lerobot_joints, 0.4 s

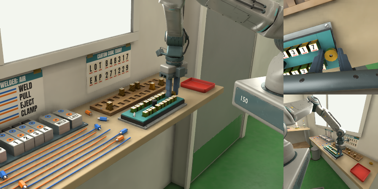R joints 22 62 -54 118 77 48 126, 243 -396 802, 0 0 -100, -95 -31 0, 29. Torso joints 547. Base. Camera 930 763 1329, -40 -84 -37, -91 42 3
{"j1.pos": 22.5, "j2.pos": 62.2, "j3.pos": -54.4, "j4.pos": 117.9, "j5.pos": 76.6, "j6.pos": 47.7, "j7.pos": 126.0, "grip.pos": 26, "t1.pos": 546.6, "forward.pos": 0.0, "left.pos": 0.0, "turn_left.pos": 0.0}

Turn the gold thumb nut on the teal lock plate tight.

{"j1.pos": 21.4, "j2.pos": 59.8, "j3.pos": -56.2, "j4.pos": 118.5, "j5.pos": 73.7, "j6.pos": 48.6, "j7.pos": 125.7, "grip.pos": 32, "t1.pos": 546.8, "forward.pos": -0.1, "left.pos": 0.0, "turn_left.pos": 0.0}
